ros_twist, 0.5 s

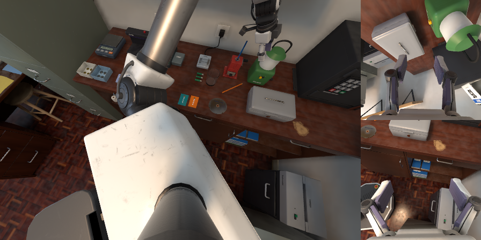R 507 -328 321, 46 62 -63, 83 -55 7, 96. L 673 301 288, 42 -29 -86, 86 43 27, 50. Camera 82 48 707, 17 32 -93, 88 -47 0

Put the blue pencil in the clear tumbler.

right_twist: {linear: {x: 0.000, y: 0.000, z: 0.000}, angular: {x: 0.00, y: 0.00, z: 0.00}}
right_gripper: {position: 0.096}
left_twist: {linear: {x: 0.023, y: 0.065, z: -0.057}, angular: {x: 0.85, y: 0.26, z: -0.42}}
left_gripper: {position: 0.050}
